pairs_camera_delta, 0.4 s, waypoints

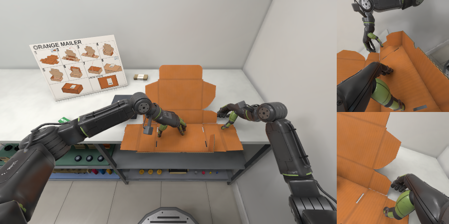R 256 43 655, -39 63 67, 0 -73 68, 59, tips 16 10 124, 21 84 125, 4 84 125, -12 85 122, -27 83 111. L 12 99 621, 1 67 75, -99 11 -8, 92, tips 15 6 124, 21 -100 126, 5 -101 125, -12 -104 122, -28 -102 103. Base. Head 0 47. Camera 1337, 0 -68 -73

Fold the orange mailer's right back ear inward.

R: position x=-55 y=+17 z=-35 rotation rx=-0.1 ry=+4.2 rz=+4.0 thumb thumb_x=+1 thumb_y=+0 thumb_z=+0 index index_x=+0 index_y=+0 index_z=+0 middle middle_x=+0 middle_y=+0 middle_z=+0 ring ring_x=+0 ring_y=+0 ring_z=+0 little little_x=-1 little_y=+4 little_z=-2 | L: position x=-4 y=+8 z=+8 rotation rx=-0.5 ry=-0.7 rz=+0.4 grip=+3 thumb thumb_x=+0 thumb_y=+1 thumb_z=+0 index index_x=+0 index_y=-2 index_z=-1 middle middle_x=+0 middle_y=-1 middle_z=+1 ring ring_x=+0 ring_y=+0 ring_z=+0 little little_x=+0 little_y=+0 little_z=+0 | base forward=+0 left=+0 turn_left=+0.0
